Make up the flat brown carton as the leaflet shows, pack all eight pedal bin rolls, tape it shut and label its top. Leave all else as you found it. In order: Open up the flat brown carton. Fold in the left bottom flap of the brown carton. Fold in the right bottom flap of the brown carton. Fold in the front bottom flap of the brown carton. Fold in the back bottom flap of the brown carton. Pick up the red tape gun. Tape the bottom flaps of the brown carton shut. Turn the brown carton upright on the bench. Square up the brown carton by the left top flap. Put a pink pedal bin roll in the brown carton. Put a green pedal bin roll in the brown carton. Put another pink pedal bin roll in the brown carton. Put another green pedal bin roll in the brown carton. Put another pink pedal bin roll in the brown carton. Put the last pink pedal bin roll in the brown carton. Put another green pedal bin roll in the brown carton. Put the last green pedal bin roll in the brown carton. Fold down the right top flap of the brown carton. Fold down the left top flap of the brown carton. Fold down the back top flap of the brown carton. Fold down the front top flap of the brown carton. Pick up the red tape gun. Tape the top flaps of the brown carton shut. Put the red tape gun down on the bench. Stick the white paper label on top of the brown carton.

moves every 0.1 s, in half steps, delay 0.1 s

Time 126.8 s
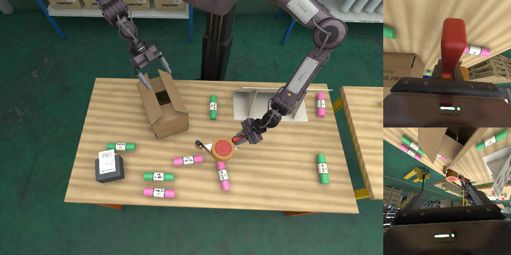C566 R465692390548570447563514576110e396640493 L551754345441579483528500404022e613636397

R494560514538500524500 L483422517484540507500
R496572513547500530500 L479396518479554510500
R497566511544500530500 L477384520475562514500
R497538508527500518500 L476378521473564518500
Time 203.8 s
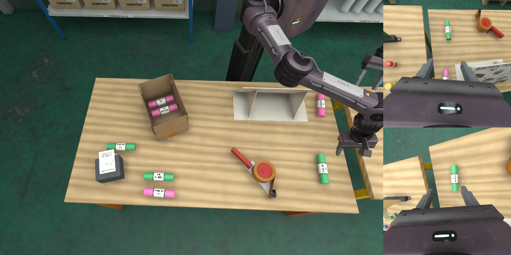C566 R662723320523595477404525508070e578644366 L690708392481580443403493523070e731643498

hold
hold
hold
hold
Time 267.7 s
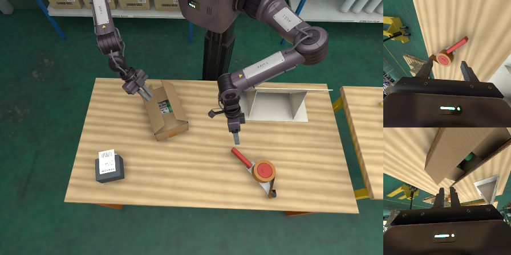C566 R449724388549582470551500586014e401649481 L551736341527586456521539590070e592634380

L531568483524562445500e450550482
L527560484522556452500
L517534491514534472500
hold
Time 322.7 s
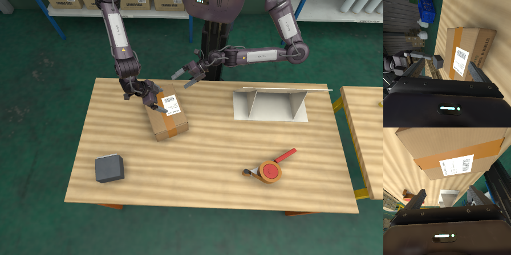C566 R465732389553584512478500597110e419641452 L481734417419550470547587517110e615693430

hold
hold
hold
hold
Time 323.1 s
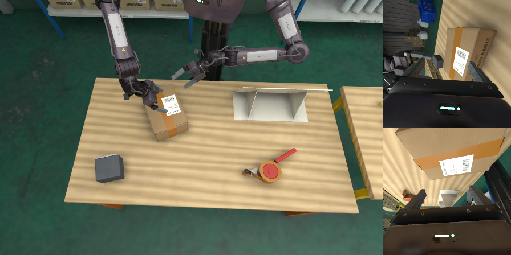C566 R465732389553584512478500597110e419641452 L481734417419550470547587517110e615693430

done
